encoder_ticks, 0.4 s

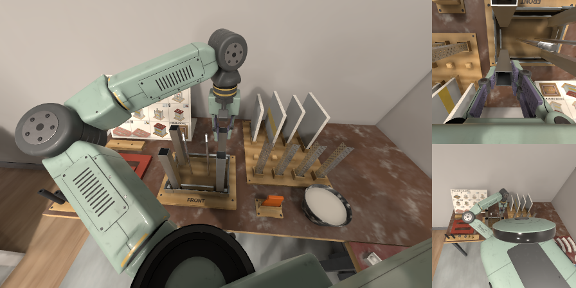R joints -39 107 65 116 63 104 117, 574 -154 192, 0 0 -100, 37 93 0, 27. Torso joints 612. Base. Head -17 47. Camera 232 -24 530, 65 -20 -73, -30 -95 0
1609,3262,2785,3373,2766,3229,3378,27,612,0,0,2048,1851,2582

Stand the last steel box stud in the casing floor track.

1609,3261,2786,3374,2767,3228,3378,38,612,0,0,2048,1851,2582
